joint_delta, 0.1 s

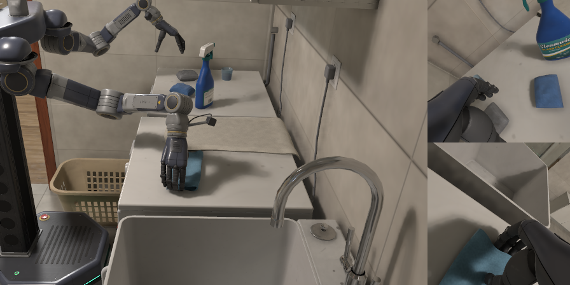R joints -12 69 56 56 -80 -86 58, 595 -400 17, 1 8 -100, -5 -100 -8, 42, tips 15 17 124, 21 74 125, 4 74 125, -13 75 122, -28 78 110. L joints 68 77 -46 83 65 -93 1, 515 447 178, 0 0 -100, -100 0 0, 96, tips 15 12 123, 21 -106 124, 4 -106 125, -13 -107 122, -28 -104 102. Torso joints 499. Camera 620 -1495 744, 6 88 -47, 100 -4 5

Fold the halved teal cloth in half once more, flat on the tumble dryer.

R501498501498500501501481t500504500i500495500m500497500r500494500l500496500 L499501500500500500501500
